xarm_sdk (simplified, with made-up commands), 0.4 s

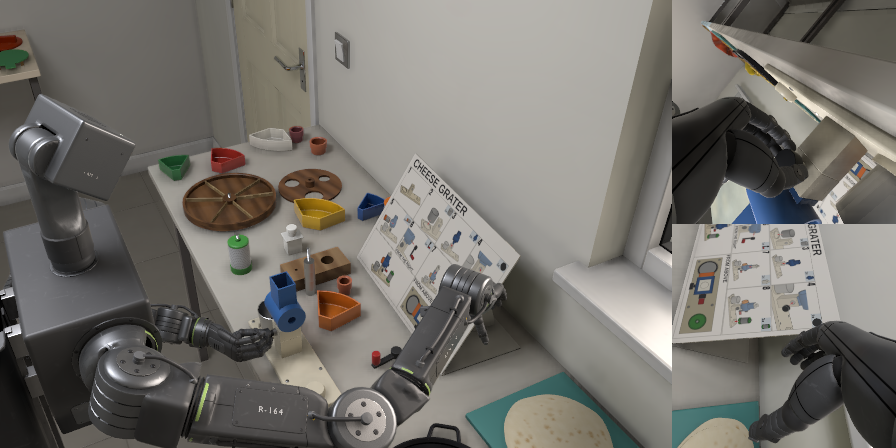R 702 -155 231, 30 -15 -94, 61 79 7, 72, tips 13 -3 105, 18 82 105, 3 81 105, -10 82 102, -24 82 89. L 374 148 72, 100 0 0, 0 98 20, 17, tips 17 -24 104, 18 -53 105, 3 -56 105, -10 -50 102, -23 -52 92. Base. Camera 48 -899 1151, 35 73 -59, 90 -44 -2
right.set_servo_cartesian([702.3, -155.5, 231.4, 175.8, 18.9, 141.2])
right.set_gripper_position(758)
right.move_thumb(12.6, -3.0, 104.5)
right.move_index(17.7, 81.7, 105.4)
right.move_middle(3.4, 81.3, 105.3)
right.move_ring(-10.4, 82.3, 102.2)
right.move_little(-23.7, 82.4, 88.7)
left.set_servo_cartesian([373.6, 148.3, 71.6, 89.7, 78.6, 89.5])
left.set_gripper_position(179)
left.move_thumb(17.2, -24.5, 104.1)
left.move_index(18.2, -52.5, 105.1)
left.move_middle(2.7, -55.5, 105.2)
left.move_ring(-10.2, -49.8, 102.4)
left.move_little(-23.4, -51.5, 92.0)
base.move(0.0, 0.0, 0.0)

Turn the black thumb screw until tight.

right.set_servo_cartesian([702.1, -155.5, 231.6, 175.8, 18.9, 141.2])
right.move_thumb(12.8, -2.6, 104.4)
right.move_index(17.6, 81.2, 105.2)
right.move_middle(3.4, 81.3, 105.7)
right.move_ring(-10.5, 82.1, 102.3)
right.move_little(-23.7, 82.5, 89.2)
left.set_servo_cartesian([373.5, 149.2, 73.4, 89.8, 63.2, 89.6])
left.set_gripper_position(1)
left.move_thumb(9.3, -45.7, 95.7)
left.move_index(17.2, -40.4, 100.6)
left.move_middle(3.8, -46.4, 102.2)
left.move_ring(-10.3, -50.6, 102.4)
